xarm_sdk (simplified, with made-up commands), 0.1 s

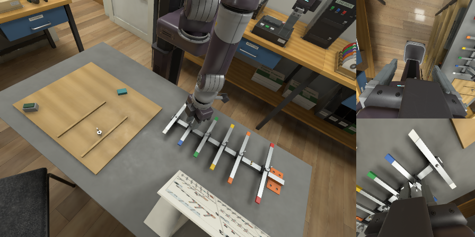R 244 -421 59, 0 -1 -100, -87 49 -1, 29. L 350 25 322, 0 0 -100, 0 -100 0, 94. Base. Camera 323 -799 593, -20 54 -81, 82 55 16
right.set_servo_cartesian([244.3, -421.4, 58.8, -179.7, -0.2, -119.6])
right.set_gripper_position(267)
left.set_servo_cartesian([349.7, 25.3, 321.7, -179.9, 0.0, 0.0])
left.set_gripper_position(850)
base.move(0.0, 0.0, 0.0)

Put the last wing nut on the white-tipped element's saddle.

right.set_servo_cartesian([241.6, -424.2, 70.0, -179.8, -0.2, -119.0])
right.set_gripper_position(212)
left.set_servo_cartesian([349.7, 25.2, 321.3, -179.9, -0.1, 0.0])
base.move(0.1, -0.1, 0.0)
